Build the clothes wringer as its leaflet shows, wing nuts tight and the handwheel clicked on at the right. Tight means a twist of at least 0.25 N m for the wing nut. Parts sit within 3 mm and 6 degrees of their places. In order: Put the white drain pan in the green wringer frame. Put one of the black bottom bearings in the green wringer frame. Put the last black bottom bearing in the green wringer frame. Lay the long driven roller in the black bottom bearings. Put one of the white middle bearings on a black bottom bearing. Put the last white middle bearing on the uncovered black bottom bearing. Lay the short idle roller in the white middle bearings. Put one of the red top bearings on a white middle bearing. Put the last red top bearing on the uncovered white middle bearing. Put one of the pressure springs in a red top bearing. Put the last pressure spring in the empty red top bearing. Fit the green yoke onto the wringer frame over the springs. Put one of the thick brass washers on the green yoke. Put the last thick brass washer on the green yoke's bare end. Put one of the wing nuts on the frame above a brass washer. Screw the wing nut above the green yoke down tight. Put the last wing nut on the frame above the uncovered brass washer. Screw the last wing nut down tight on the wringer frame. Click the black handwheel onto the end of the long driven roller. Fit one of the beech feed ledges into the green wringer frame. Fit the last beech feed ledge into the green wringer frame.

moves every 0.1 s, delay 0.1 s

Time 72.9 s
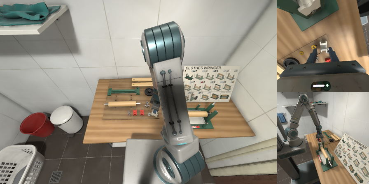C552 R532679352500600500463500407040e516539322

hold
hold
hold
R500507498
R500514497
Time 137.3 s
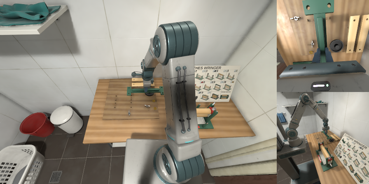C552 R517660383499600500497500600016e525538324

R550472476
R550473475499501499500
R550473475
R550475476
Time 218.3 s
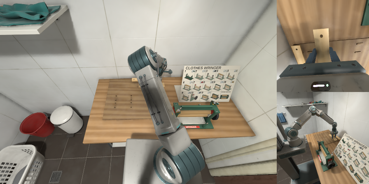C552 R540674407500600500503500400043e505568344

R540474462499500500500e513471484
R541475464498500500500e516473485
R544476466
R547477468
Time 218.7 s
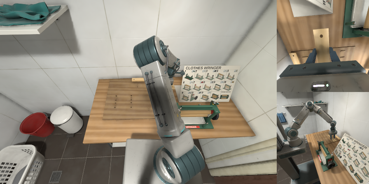C552 R556664392500600499503499400043e511555337

R549479470
R551481473499501499500
R553484476
R554486479
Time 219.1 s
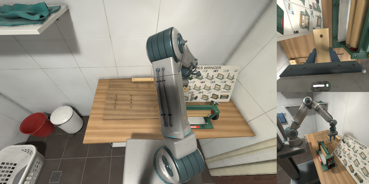C552 R575656381500600498502498400043e521547333

R556486480499500500500e530497502
R556486480e529500503
R555486480e530501503
R555486480
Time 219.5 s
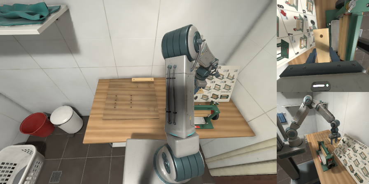C552 R598651373500600497502497400043e533545333

R553490481
R538510487
R520531493
R506540498
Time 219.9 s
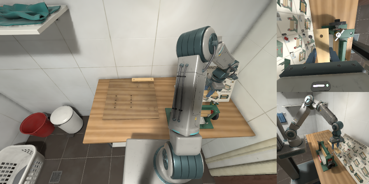C552 R615651366500600497502497400043e546546335

R500536500
R499525500
R499516500
R500508500500501500500
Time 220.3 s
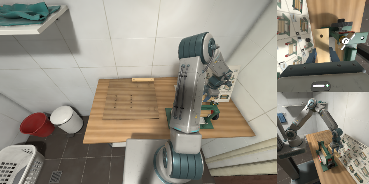C552 R616664366500600497502497400043e550553340

hold
hold
hold
hold
R493504498
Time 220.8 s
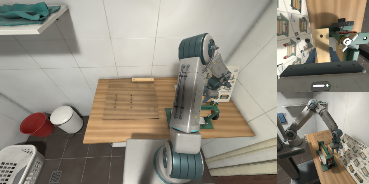C552 R616665366500600497501497400043e551554341

R485509496
R477513494e487500502
R474515494
R476517494
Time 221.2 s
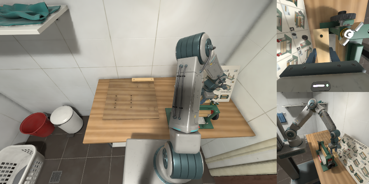C552 R610669364500600497501497400043e548553341

R481516495
R488515497
R495513499
R500511500
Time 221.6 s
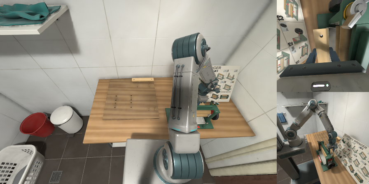C552 R603675363500600497501497400043e545554342

R501509500
R500507500
R500506500
R500504500
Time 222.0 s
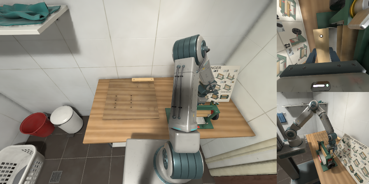C552 R603679363500600497501497400043e546556343

hold
hold
R500501500500499500510
R500501500500499500508
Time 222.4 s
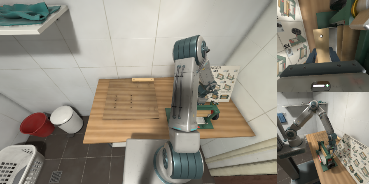C552 R603680363500600497501497400048e547557344

hold
hold
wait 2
R500489500
R500476500
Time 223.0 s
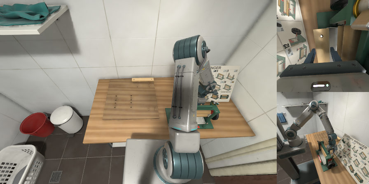C552 R603680363500600497502497400051e547557344

R500460500
R499450499
R500444500
R498444501e482477477
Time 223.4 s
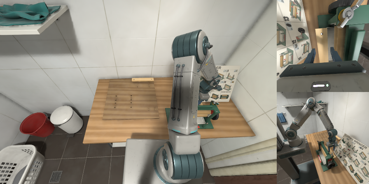C552 R603666363500600497502497400051e543549337

R488455511e480485483
R476468522499500500531
R464483532
R459492538500500500500
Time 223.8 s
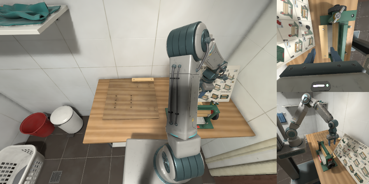C552 R599647367500600497502497400062e535542330

R456498540
R456498540
R456498540
R456500540501500501500
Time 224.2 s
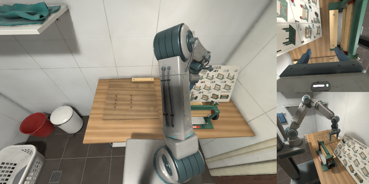C552 R582645382500600497502497400082e526544331

R456504540e478516511
R456507540501499500500
R457512540
R458517538
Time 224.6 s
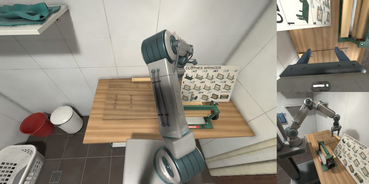C552 R565646398500600498502498400082e517550335

R461523536501500501500
R461526536
R461529535
R462529535501500500500
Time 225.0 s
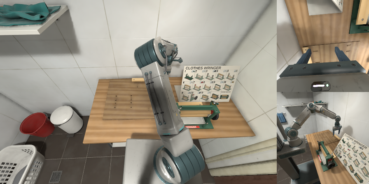C552 R549655413500600498503498400082e512561342

R462530535
R463529535
R464528533501499500500e494541516
R467526530502499500500e496539514
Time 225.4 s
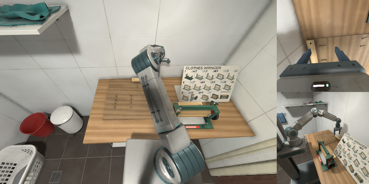C552 R533666427500600498503498400082e508576349

R473523525e499535511
R480519520
R489515512
R496512505
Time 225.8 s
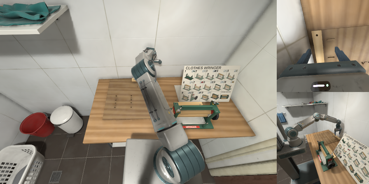C552 R522676437500600499503499400082e508590354

R499507501
hold
hold
hold
